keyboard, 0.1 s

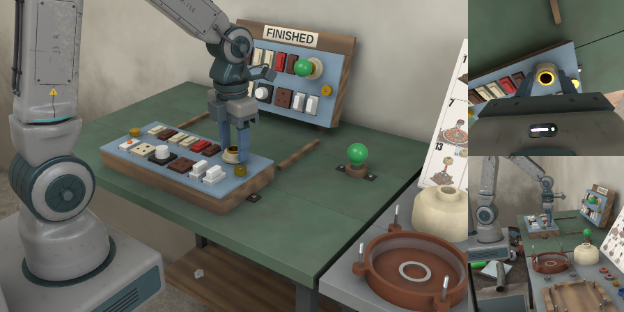R -20 497 966, 0 100 0, 58 0 -82, 52. Camera 565, -2 47 88, 100 4 0

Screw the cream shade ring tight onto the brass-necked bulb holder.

> q11
